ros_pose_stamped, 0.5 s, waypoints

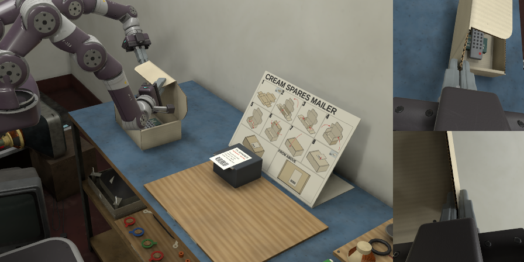R 573 -70 984, 76 63 17, -22 0 98, 6. L 613 168 961, -3 -72 -70, -100 0 4, 5. Base. Camera -87 -1448 1673, 44 75 -50, 87 -50 1
right_pose: {position: {x: 0.5726, y: -0.0703, z: 0.9839}, orientation: {x: 0.231, y: 0.602, z: 0.667, w: 0.372}}
right_gripper: {position: 0.0064}
left_pose: {position: {x: 0.6128, y: 0.1677, z: 0.9612}, orientation: {x: 0.657, y: -0.645, z: 0.263, w: 0.288}}
left_gripper: {position: 0.0053}
base: {forward: 0.0000, left: 0.0000, turn_left: 0.000}

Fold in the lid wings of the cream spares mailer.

right_pose: {position: {x: 0.5711, y: -0.0704, z: 0.9818}, orientation: {x: 0.247, y: 0.608, z: 0.664, w: 0.359}}
right_gripper: {position: 0.0304}
left_pose: {position: {x: 0.6125, y: 0.1676, z: 0.9617}, orientation: {x: 0.658, y: -0.644, z: 0.263, w: 0.290}}
left_gripper: {position: 0.0000}
base: {forward: -0.0001, left: 0.0000, turn_left: 0.000}
